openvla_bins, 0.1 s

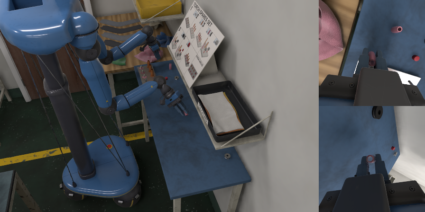R 144 35 1628, 64 76 11, 66 -47 -59, 18. L -12 -350 2020, 29 63 72, 39 61 -69, 17. Base. Camera 1196, -4 -74 -68

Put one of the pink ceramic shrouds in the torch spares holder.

126 127 129 141 132 127 35 127 127 127 128 128 128 33 128 128 128
